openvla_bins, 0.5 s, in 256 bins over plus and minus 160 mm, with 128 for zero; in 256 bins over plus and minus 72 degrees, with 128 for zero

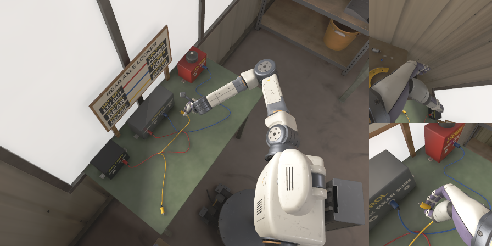R 6 -53 1605, -48 54 69, 26 -66 70, 8, tips 15 35 124, 24 59 125, 6 57 125, -10 42 56, -22 41 51. L -107 387 812, -68 -48 55, 53 -84 -7, 96, tips 15 12 123, 21 -106 124, 4 -106 125, -13 -107 122, -28 -104 102. Base. Camera 2265, -4 -40 -92

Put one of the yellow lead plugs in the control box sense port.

124 127 136 121 129 133 0 128 128 128 128 128 128 128 128 128 128 128 128 128 128 128 128 128 128 128 128 128 255 128 128 128 128 128 128 128 128 128 128 128 128 128 128 128 128 128 128
